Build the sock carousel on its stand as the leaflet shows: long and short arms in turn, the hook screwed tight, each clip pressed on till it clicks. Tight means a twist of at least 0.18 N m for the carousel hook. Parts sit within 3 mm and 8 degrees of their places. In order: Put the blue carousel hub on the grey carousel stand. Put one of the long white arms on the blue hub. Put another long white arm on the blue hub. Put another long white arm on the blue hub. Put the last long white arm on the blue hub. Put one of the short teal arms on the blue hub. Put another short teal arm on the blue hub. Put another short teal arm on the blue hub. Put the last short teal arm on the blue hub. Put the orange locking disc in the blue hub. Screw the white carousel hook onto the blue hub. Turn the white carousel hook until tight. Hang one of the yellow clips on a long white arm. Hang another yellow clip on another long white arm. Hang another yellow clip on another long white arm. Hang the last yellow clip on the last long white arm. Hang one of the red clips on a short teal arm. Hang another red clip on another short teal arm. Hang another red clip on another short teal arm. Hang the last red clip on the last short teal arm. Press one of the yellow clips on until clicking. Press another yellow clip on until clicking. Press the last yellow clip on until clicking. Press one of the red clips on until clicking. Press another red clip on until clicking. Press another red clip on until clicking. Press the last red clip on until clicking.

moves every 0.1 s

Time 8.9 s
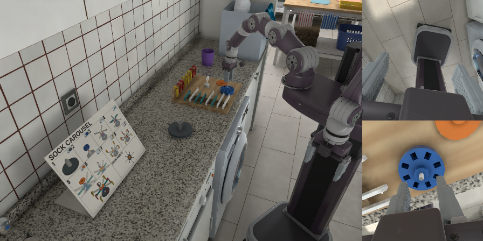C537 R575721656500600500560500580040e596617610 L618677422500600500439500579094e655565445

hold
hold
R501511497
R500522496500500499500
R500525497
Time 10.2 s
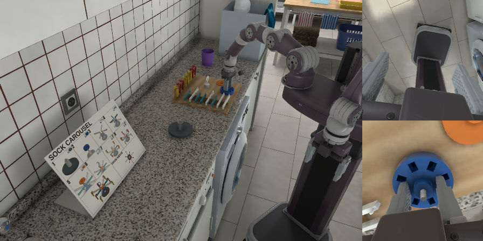C537 R575735656501600500560499580025e595628611 L618677422500600500439500579094e655565445

hold
hold
R500496499
R500484499
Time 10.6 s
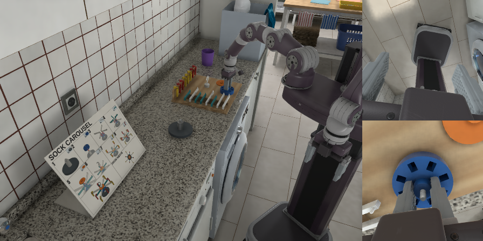C537 R575734655501600500560500580025e595628611 L618677422500600500439500579094e655565445

R500470499
R495460491
R487456481
R476465466499500500500
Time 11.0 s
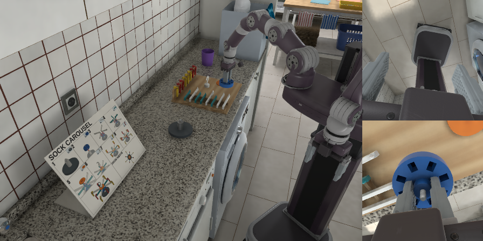C537 R570717650500600501560499580025e594613607 L618677422500600500439500579094e655565445

R467478453
R462489447
R460496445
R460498445
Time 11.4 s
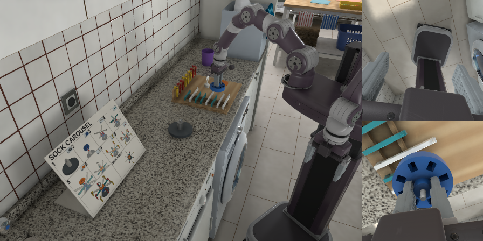C537 R553714627501600501560499580025e583603595 L618677422500600500439500579094e655565445

R461498445
R462499445
R462499445
R461498445
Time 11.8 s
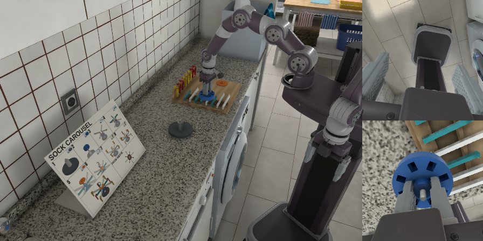C537 R535713604501600500560499580025e571601581 L618677422500600500439500579094e655565445

R461498445
R462499447
R464499450
R470499458
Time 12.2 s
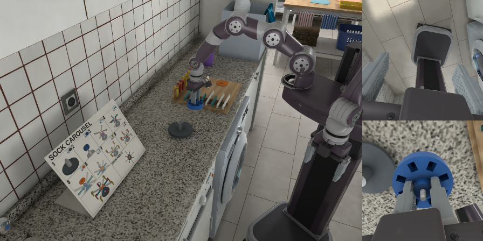C537 R518713581501600500560499580025e562604566 L618677422501600500439500579094e655565445

R477499467
R485498477
R491498486
R496499493
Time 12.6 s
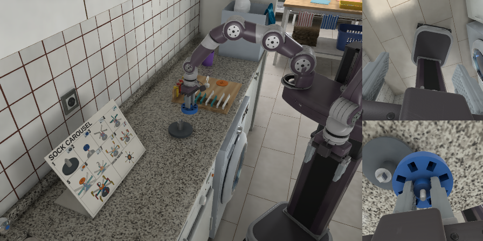C537 R512713573501600500560500580025e558606559 L618677422500600500439500579094e655565445

R500499498
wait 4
R502498500
hold
hold
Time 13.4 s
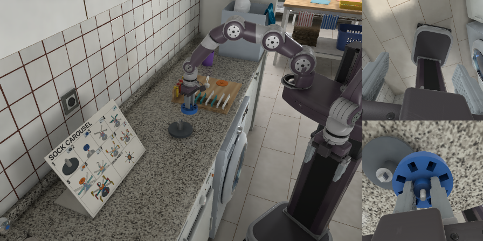C537 R512713573500600500560500580025e558606559 L618677422500600500439500579094e655565445

hold
R498499495
R493501489
R487503481
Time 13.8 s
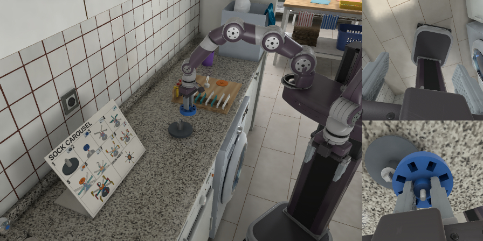C537 R509714569501600500560500580025e557607558 L618677422500600500439500579094e655565445

R483504475
R483504475
R485503478
R490501485
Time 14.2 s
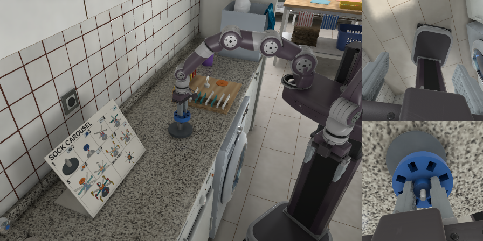C537 R502716559501600500560499580025e554613551 L618677422500600500439500579094e655565445

R495500492
R499499496
hold
hold
hold
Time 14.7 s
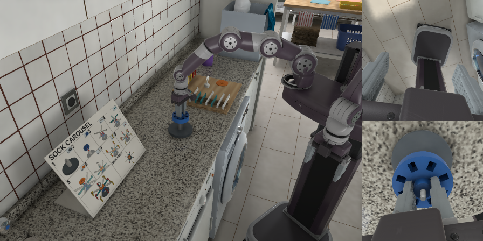C537 R500717558500600500560500580025e553615550 L618677422500600500439500579094e655565445

R502500500
R502502500
R501503500
R501504500
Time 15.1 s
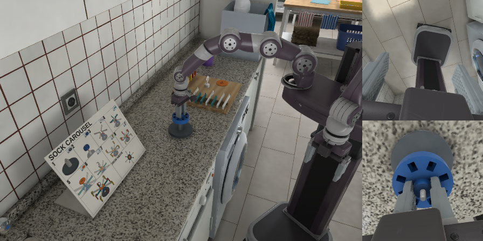C537 R500718558500600500560500580025e553616550 L618677422500600500439500579094e655565445

R502504499501500500500
R502504499
R502504500
R502504500
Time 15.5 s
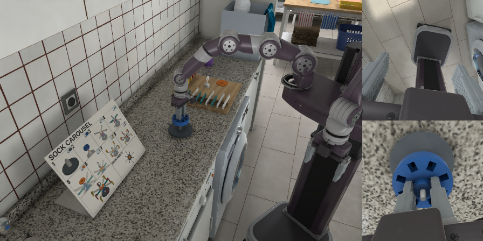C537 R500721558500600501560499580025e553618550 L618677422500600500439500579094e655565445

R502504500
R501502500
hold
hold
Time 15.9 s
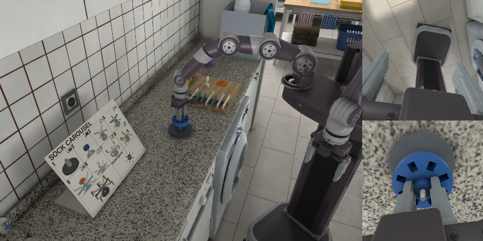C537 R500722558501600501560499580025e552619550 L618677422500600500439500579094e655565445

R502500500500500500510
R502500500500500500508
R501499500
R501489499
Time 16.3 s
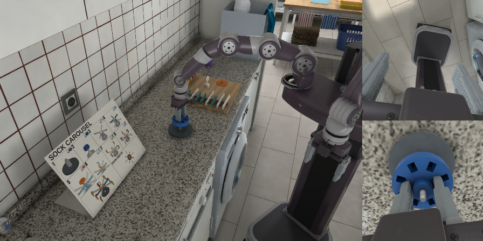C537 R500722558501600501560499580033e552620550 L618677422501600500439500579094e655565445

R502477499
R512473507500506501500
R525477518500514500500
R537485528500522500500
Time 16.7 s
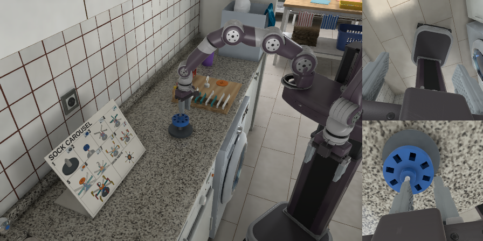C537 R507712563500600501571500570033e556608552 L618677422501600500439500579094e655565445

R547493536500528500500
R553498539500531499500
R554499540500532499500
R553499540500532500500
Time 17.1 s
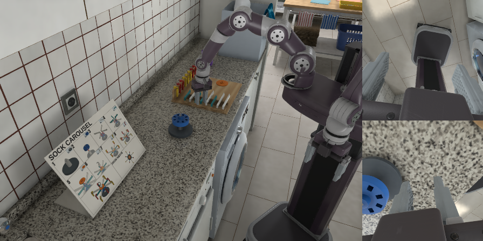C537 R529711580499600500595501531033e565597563 L618677422501600500439500579094e655565445

R553499539500532500500
R554501539500532499500
R554504539500532499500
R549513537501529499500
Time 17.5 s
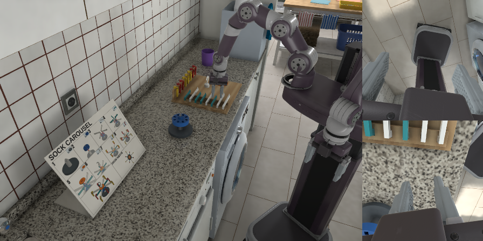C537 R552713597499600500599501483033e576593577 L618677422500600500439500579094e655565445

R543524533501525499500
R531531523501518499500
R517533511501510500500
R507527504501504500500
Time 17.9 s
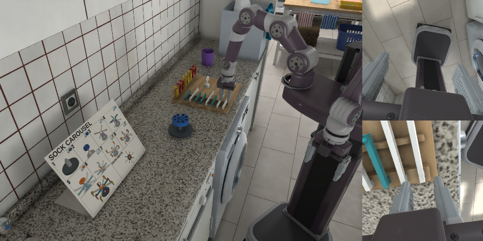C537 R563727605499600500592500461033e580602588 L618677422500600500439500579094e655565445

R503518500
R502509499
hold
hold
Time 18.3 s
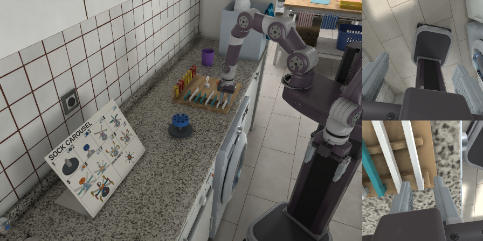C537 R564730605500600500592500461033e579607590 L618677422500600500439500579094e655565445

hold
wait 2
R500499500
R500499500
hold
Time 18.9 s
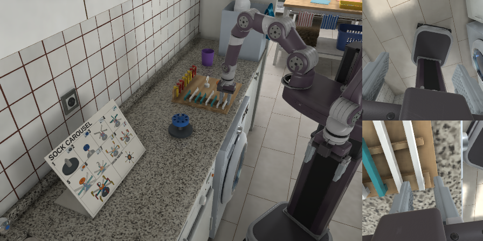C537 R563730606500600500592500461033e579607589 L618677422500600500439500579094e655565445

hold
R499504500500501500484
R498509501499501500500
R499512501
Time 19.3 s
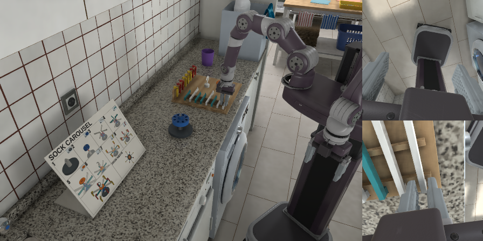C537 R562733606500600499592500460017e578609590 L618677422500600500439500579094e655565445

R500512500
R501507499
hold
R502499499
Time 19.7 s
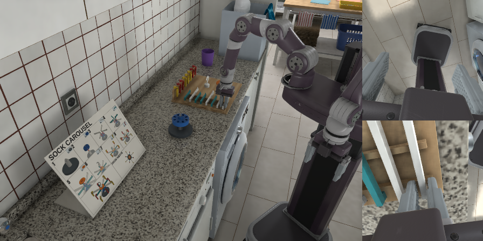C537 R562736606500600499592500460017e578613591 L618677422500600500439500579094e655565445

hold
hold
hold
R501499500500500500483
hold
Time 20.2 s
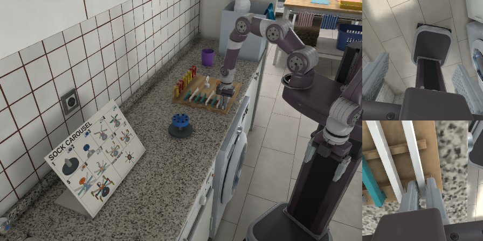C537 R562736606500600499592500460008e578613591 L618677422500600500439500579094e655565445

hold
hold
R501492500
R500479500
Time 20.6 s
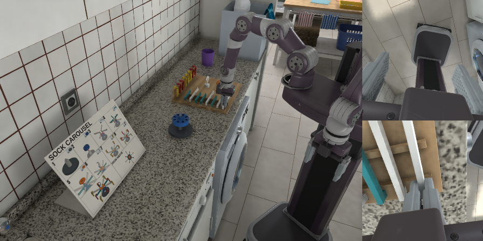C537 R562734606500600500592500460008e578611591 L618677422500600500439500579094e655565445

R499466498
R496458495
R486456489
R472458481
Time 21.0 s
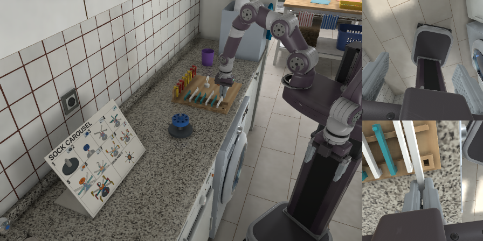C537 R558716603499600500592501460008e580597585 L618677422500600500439500579094e655565445

R461465474
R454476468
R450486466
R450493465
